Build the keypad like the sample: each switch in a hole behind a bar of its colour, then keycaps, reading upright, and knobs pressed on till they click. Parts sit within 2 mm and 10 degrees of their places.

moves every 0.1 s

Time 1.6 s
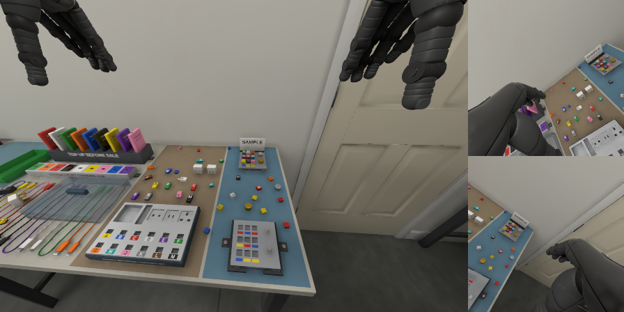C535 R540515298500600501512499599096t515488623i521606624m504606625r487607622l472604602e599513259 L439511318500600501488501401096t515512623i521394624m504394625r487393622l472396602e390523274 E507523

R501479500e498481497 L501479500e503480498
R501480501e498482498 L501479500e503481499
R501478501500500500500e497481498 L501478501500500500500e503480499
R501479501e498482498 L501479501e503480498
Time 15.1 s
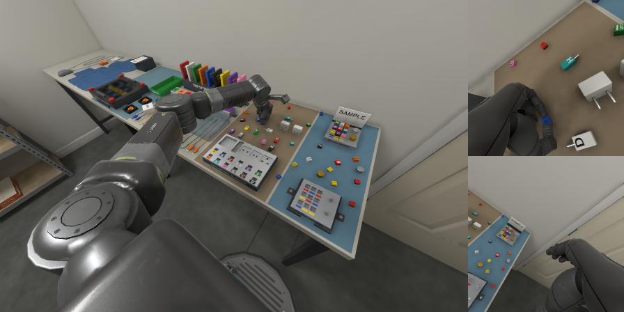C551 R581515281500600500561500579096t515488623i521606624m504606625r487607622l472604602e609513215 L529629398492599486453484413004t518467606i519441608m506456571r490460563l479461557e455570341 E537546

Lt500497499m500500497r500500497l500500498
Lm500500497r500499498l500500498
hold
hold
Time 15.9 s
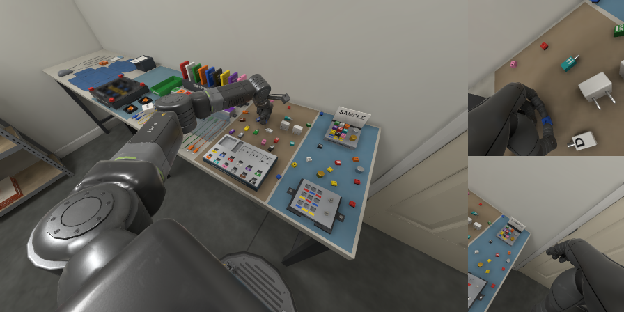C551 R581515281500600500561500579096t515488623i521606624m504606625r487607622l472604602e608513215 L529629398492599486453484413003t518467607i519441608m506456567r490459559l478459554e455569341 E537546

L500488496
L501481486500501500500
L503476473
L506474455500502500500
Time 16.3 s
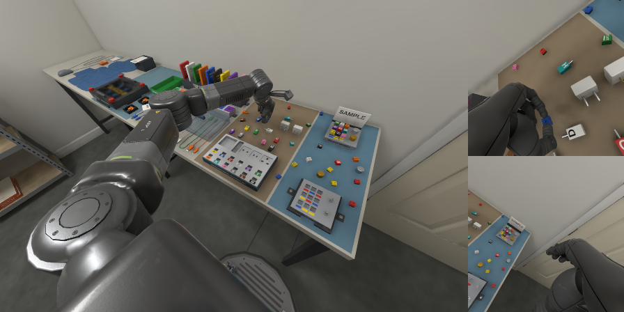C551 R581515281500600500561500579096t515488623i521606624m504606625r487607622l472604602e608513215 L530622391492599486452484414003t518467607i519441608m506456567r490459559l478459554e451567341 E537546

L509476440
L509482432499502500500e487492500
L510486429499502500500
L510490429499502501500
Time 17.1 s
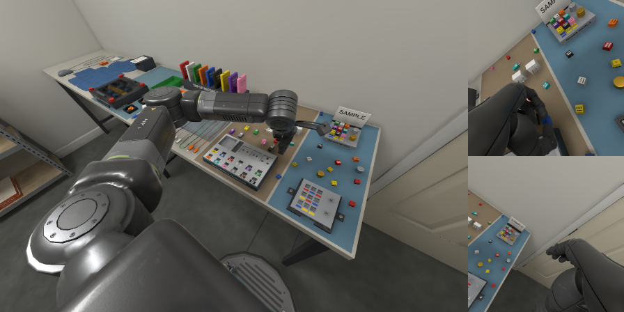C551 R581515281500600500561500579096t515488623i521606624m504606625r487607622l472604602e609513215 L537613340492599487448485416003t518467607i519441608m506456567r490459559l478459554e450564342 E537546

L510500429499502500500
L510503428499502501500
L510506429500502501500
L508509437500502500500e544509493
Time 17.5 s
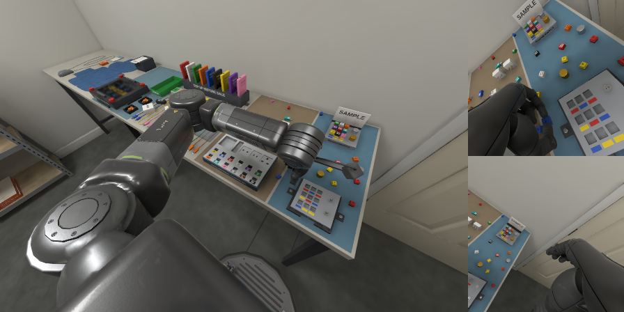C551 R581515282500600500561500579096t515488623i521606624m504606625r487607622l472604602e608513215 L541615309491599487445484418003t518467607i519441608m506456567r490459559l478459554e465567341 E537546

L506512449500502500500
L504514466
L502516480
L500514492
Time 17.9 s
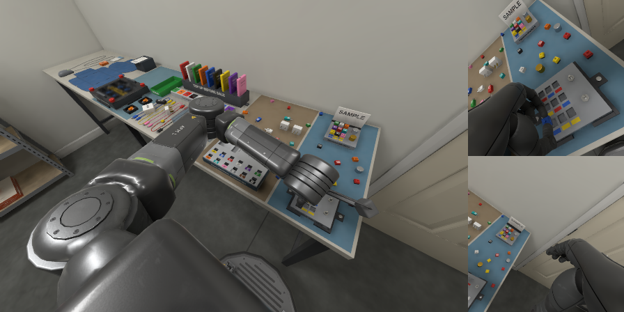C551 R581515282500600500561500579096t515488623i521606624m504606625r487607622l472604602e608513215 L542621296491599487444484419003t518467607i519441608m506456567r490459559l478459554e476572338 E537546

L499511498
L499506500
hold
hold
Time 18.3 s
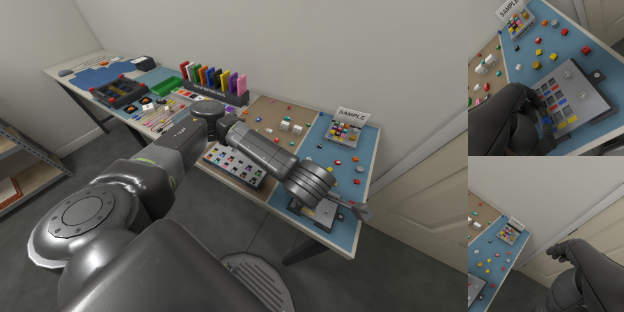C551 R581515282500600500561500579096t515488623i521606624m504606625r487607622l472604602e608513215 L542624296491599487444484419003t518467607i519441608m506456567r490459559l478459554e476574338 E537546

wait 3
L499499500
hold
hold
L500500500500498500500
L500500500499496499500
L500501499
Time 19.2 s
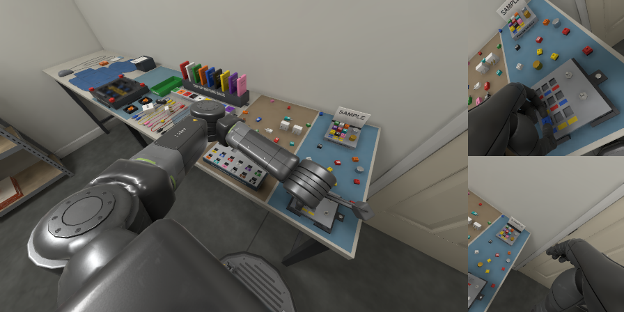C551 R581515282500600500561500579096t515488623i521606624m504606625r487607622l472604602e608513215 L542624296492599486446484417003t518467607i519441608m506456567r490459559l478459554e476574338 E537546

L499501499
L499502500
hold
L499501500
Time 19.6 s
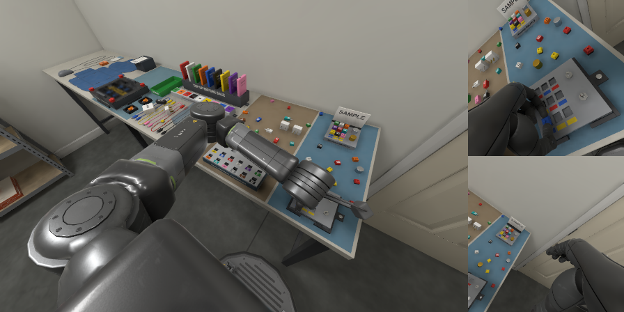C551 R581515282500600500561500579096t515488623i521606624m504606625r487607622l472604602e608513215 L542625296492599486447484417003t518467607i519441608m506456567r490459559l478459554e476575337 E537546

hold
hold
hold
L499499499499500499500t500498499
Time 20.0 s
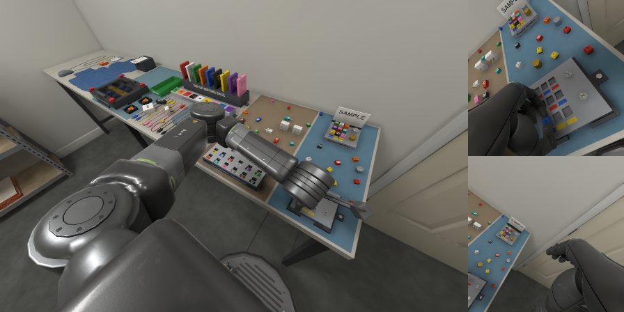C551 R581515282500600500561500579096t515488623i521606624m504606625r487607622l472604602e608513215 L542625296492599486447484417003t518467607i519441608m506456567r490459559l478459554e476575337 E537546

L499498499498499497500t500499500i500501500
Lt500501500i500499500
Lt500502500i500498500
L500498500t500503500i500497500
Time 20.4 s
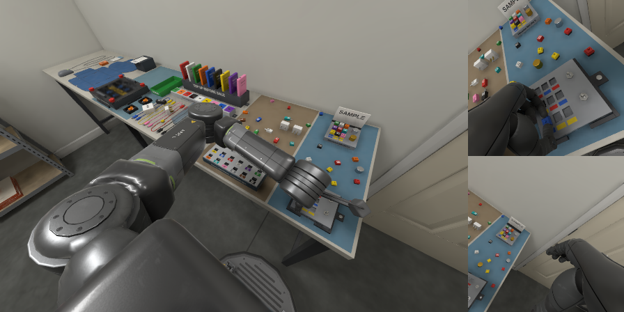C551 R581515282500600500561500579096t515488623i521606624m504606625r487607622l472604602e608513215 L542625296495599484447484417004t518468607i519441608m506456567r490459559l478459554e474576338 E537546

L500496500t500503500i500496500m500500501r500500501l500500501
L499492500i499495500m500500504r500500502l500501502
L497487500m500500505l501502503
L489482507501499499500m500500505r500500502l501501503e489487506
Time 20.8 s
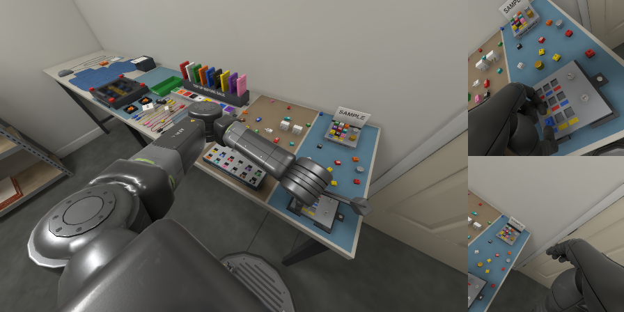C551 R581515282500600500561500579096t515488623i521606624m504606625r487607622l472604602e608513215 L542622296495599484447484417010t518471607i518435608m506457570r490459561l478460555e474574338 E537546

L478480517502498499500m500500504r500500502l501501503
L463482529502497499500r500500502
L451485538502496499500r500500502l500500502
L445489542503495499500t499500500r500500502e421486502
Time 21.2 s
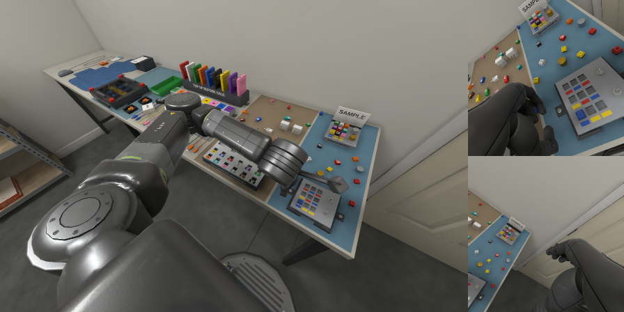C551 R581515281500600500561500579096t515488623i521606624m504606625r487607622l472604602e608513215 L529615307497599486450487414010t518471607i518435608m506457574r490459563l479461558e457569342 E537546

L444491542503495499500r500500502e418486493
L445492541503495499500e418486484
L445493542503495500500r500501501e417487476
L445494542503495500500r500501501e423487467
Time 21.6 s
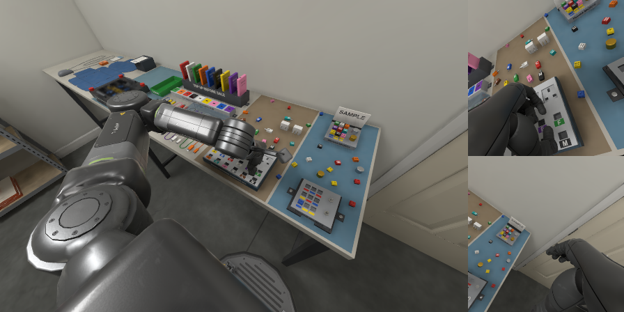C551 R581515282500600500561500579096t515488623i521606624m504606625r487607622l472604602e609513215 L508613324499600490456491411011t517471607i518435608m506457574r490459565l478461559e424563336 E537546

L446496542503495499500e428487460
L446497542504495499500
L446497542504495499500
L445497542504495500500
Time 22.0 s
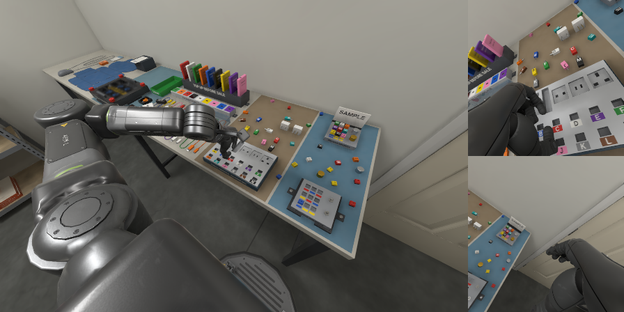C551 R581515282500600500561500579096t515488623i521606624m504606625r487607622l472604602e609513215 L487611342501600495462495408011t517471607i518435608m506457574r490460566l478461559e398558320 E537546

L445498542504495500500
L446498542504495500500
L446499543503495499500e478493466
L446499543503495499500
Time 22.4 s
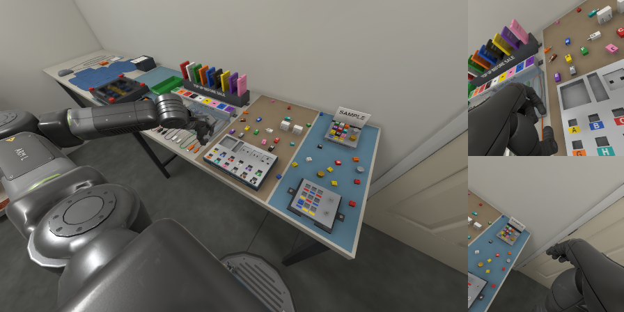C551 R581515282500600500561500579096t515488623i521606624m504606625r487607622l472604602e609513215 L465611360502600499468500405011t517471607i518435608m506457574r490460566l478461559e385554304 E537546

L447500542504495499500
L446501541504495500500
L446502541504495500500
L447503541504495500500e497500494
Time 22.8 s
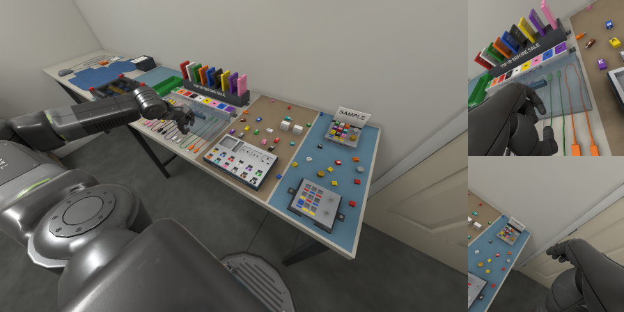C551 R581515282501600500561500579096t515488623i521606624m504606625r487607622l472604602e609513215 L444612377503600504475504403011t517471607i518435608m506457574r490460566l478461559e381552296 E537546

L447504542504494500500e500503500
L447505543504494500500
L447507542503495500500
L447508542504495501500
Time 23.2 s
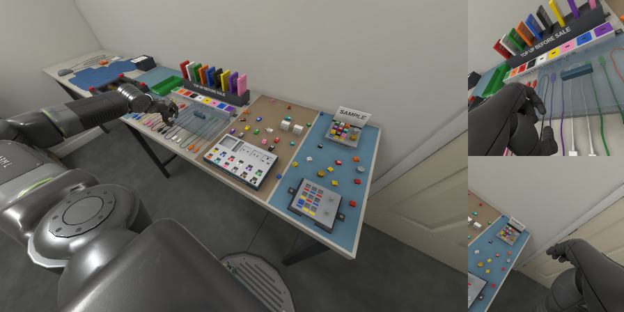C551 R581515281501600500561500579096t515488623i521606624m504606625r487607622l472604602e609513215 L422614394503600508482508402011t517471607i518435608m506457574r490460566l478461559e381552298 E537546

L448510541504495501500
L453514537503495501500
L460516532503496500500
L472518523503497500500
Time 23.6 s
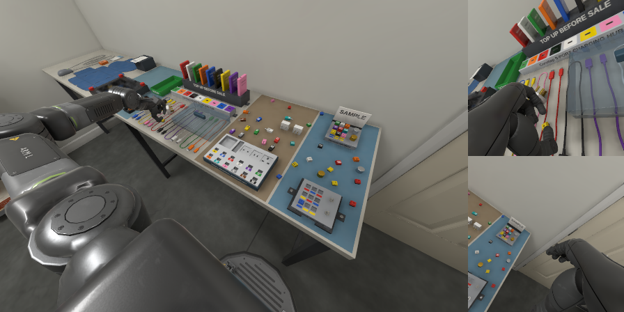C551 R581515281501600500561500579096t515488623i521606624m504606625r487607622l472604602e609513215 L403620409502599512488512401011t517471607i518435608m506457574r490460566l478461559e386555305 E537546

L482519514
L492517506
L498514501
L501510499
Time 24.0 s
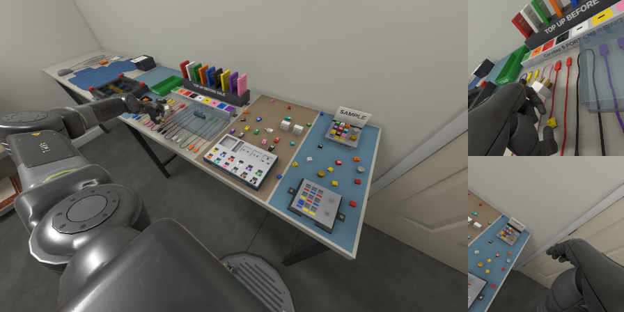C551 R581515281501600500561500579096t515488623i521606624m504606625r487607622l472604602e609513215 L398627414502599514489514402011t517471607i518435608m506457574r490460566l478461559e389556310 E537546

L502507499
L501503499
L501500499
hold
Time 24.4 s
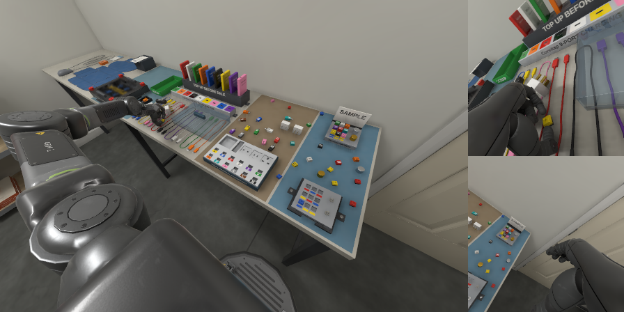C551 R581515281501600500561500579096t515488623i521606624m504606625r487607622l472604602e609513215 L398629414502599514489514402011t517471607i518435608m506457574r490460566l478461559e390557311 E537546

hold
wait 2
L502498498
hold
hold
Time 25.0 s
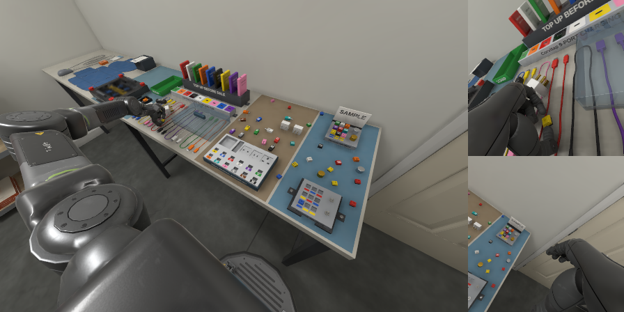C551 R581515281501600500561500579096t515488623i521606624m504606625r487607622l472604602e609513215 L398629413502599514489514402011t517471607i518435608m506457574r490460566l478461559e389557310 E537546

hold
Lt500495500i500506500
hold
hold
Li501506500
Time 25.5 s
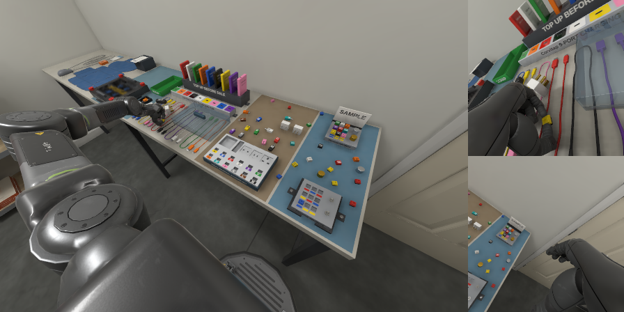C551 R581515281501600500561500579096t515488623i521606624m504606625r487607622l472604602e609513215 L398629413502599514489514402004t517467607i518440609m506457574r490460566l478461559e389557310 E537546

Lt500503499i500502499
Lt501500498i501503497m500500499r500500499l501500499
L501499499m500500497r500500497l501500497
Lt501497499i501503499
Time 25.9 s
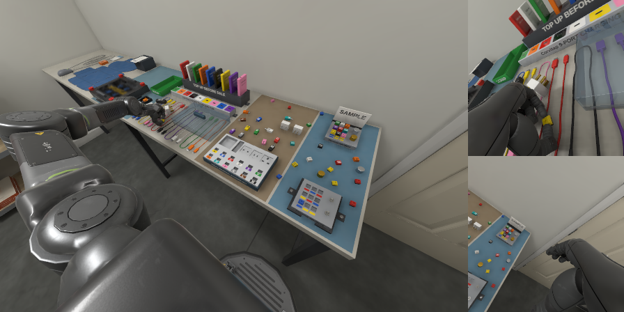C551 R581515281501600500561500579096t515488623i521606624m504606625r487607622l472604602e609513215 L398629413502599514489514402004t518468606i519441607m506456572r490460564l479461557e390557310 E537546

Lt500497499i500503500m500500497r500500497
Lm500500497r500500497l500499498
Lm500500497
Lt500499499i501504498m500500497r500499498l500499498
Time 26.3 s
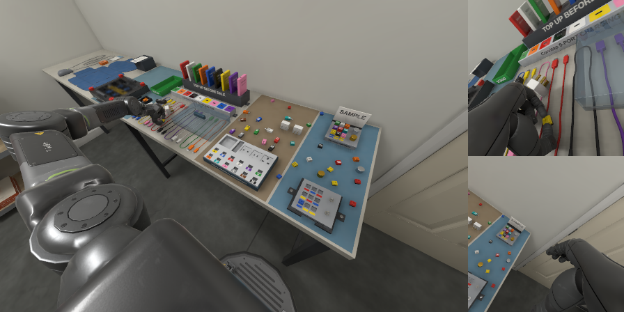C551 R581515281501600500561500579096t515488623i521606624m504606625r487607622l472604602e609513215 L398629413502599514489514402004t518467606i518441609m506456569r490460561l479460555e389557310 E537546

L501498499
hold
L501497499m500499499r500499498
L501496499
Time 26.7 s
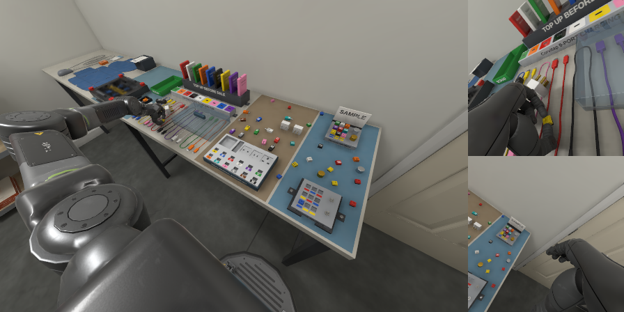C551 R581515281501600500561500579096t515488623i521606624m504606625r487607622l472604602e609513215 L398629413502599514489514402004t518467606i519441608m506456567r490459560l478460554e389557310 E537546

L501491499
L503485498
L510475492498501501500
L520467484496502501500
